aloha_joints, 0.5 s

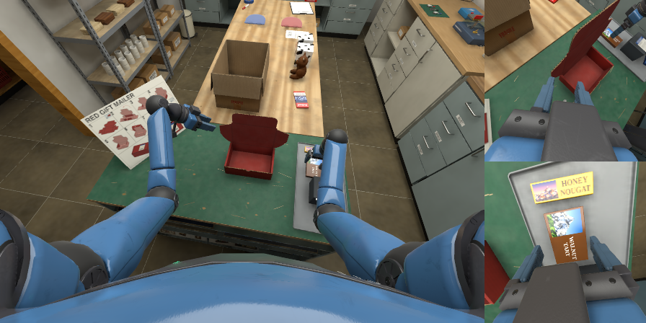R joints 17 23 76 1 -89 -5, 585 -368 68, 15 -3 -99, -22 -98 0, 94. L joints 8 30 86 44 -97 -58, 659 139 255, 30 -65 -70, -90 -44 2, 42. Torso joints 838. Base. Head 0 58. Camera 100 -1 849, 53 0 -85, 0 -100 0
[0.135, 0.525, 1.494, 0.764, -1.685, -1.020, 0.45, 0.297, 0.393, 1.320, 0.012, -1.558, -0.080, 1.00, 0.838, 0.000, 0.000, 0.000, 0.000, 1.013]

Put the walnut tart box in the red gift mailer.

[0.133, 0.526, 1.492, 0.762, -1.683, -1.019, 0.45, 0.305, 0.407, 1.287, 0.006, -1.552, -0.083, 1.00, 0.838, 0.000, 0.000, 0.000, 0.001, 1.013]
